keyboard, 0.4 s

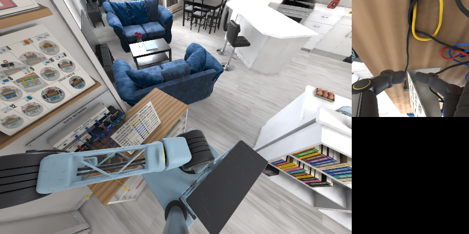R -444 1020 251, 17 92 35, -75 -11 65, 17, tips 0 -21 157, 30 125 157, 0 19 160, -30 125 157. Base. Camera 1899, 0 84 54, 100 0 0

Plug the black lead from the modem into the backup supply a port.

> d1 f3 w2
